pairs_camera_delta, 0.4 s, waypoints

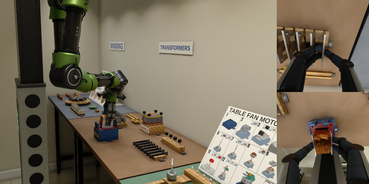R -170 134 1488, -18 96 20, 43 26 -87, 41, tips 0 -29 145, 12 29 146, -12 29 146. L -204 125 1863, -1 99 17, -44 -16 89, 2, tips 0 10 146, 12 -8 147, -12 -8 147. Base. Camera 1340, 2 -98 -17

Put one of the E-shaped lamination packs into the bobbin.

R: position x=+0 y=-1 z=+5 rotation rx=-4.3 ry=-0.1 rz=-2.0 grip=-14 thumb thumb_x=+0 thumb_y=+21 thumb_z=-6 index index_x=+0 index_y=-18 index_z=-5 middle middle_x=+0 middle_y=-18 middle_z=-5 | L: position x=-1 y=-5 z=-1 rotation rx=+0.0 ry=-0.3 rz=+0.0 grip=-2 thumb thumb_x=+0 thumb_y=-21 thumb_z=-12 index index_x=+0 index_y=+16 index_z=-9 middle middle_x=+0 middle_y=+15 middle_z=-8 | base forward=+0 left=-1 turn_left=+0.0
